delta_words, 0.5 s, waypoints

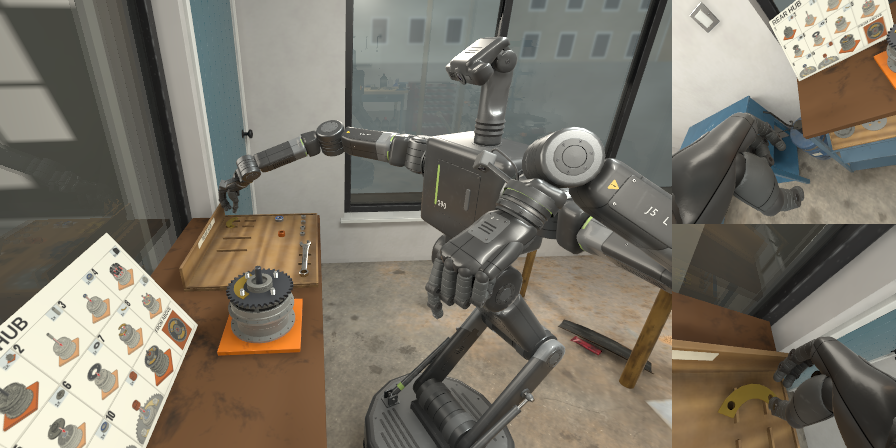R -401 543 1286, -4 98 17, -83 -13 54, 19, tips 15 30 125, 24 63 125, 6 64 126, -10 40 66, -22 39 59. L 168 316 409, 0 100 1, 93 0 38, 33, tips 15 -14 124, 15 -80 125, 6 -43 74, -10 -40 66, -21 -39 60. Base. Camera 617, 0 43 90, 100 0 0

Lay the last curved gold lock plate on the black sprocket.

R left 5 down 43 away 2 ccw 1t500500500r500500500l500500500 L near 1 tipaway 0 close 1t499500500m500500500r500500500l500500500 B500500500
